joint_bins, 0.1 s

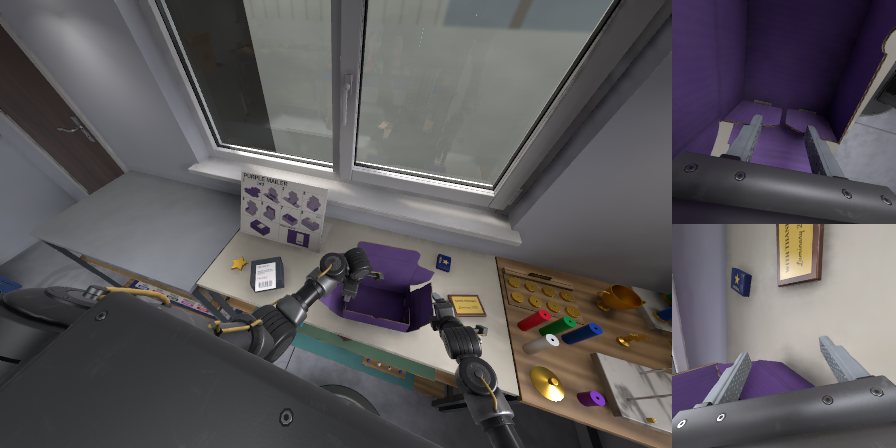R joints 2 14 -28 91 5 -43 89, 530 -191 85, 70 11 -71, -60 -45 -66, 88. L joints 18 -3 -18 75 -33 -94 -32, 484 119 78, 2 10 -100, -99 -11 -3, 54. Torso joints 929. Base. Camera 119 27 864, 62 24 -74, 36 -93 0

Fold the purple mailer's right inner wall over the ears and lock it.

131 125 116 128 139 123 119 194 128 128 128 128 128 128 128 127 128 128 128 128
